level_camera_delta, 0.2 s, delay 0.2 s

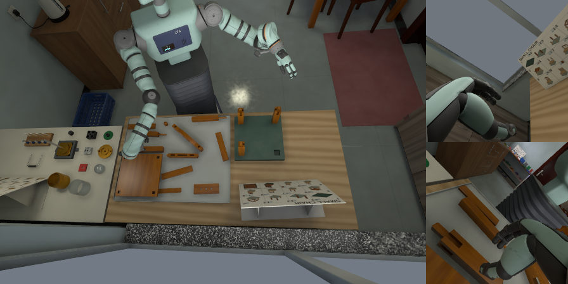R -535 1129 455, -2 100 -2, 4 2 100, 38, tips 12 14 105, 18 64 105, 3 65 106. L 243 841 656, 35 89 -28, -43 42 80, 47, tips 13 -9 104, 18 -69 105, 3 -69 105. Base. Camera 2007, -11 92 37, 99 12 0

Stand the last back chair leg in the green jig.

R503515502502500498499t500500500i500500500m500500500 L500500500500500500501t500500500i500500500
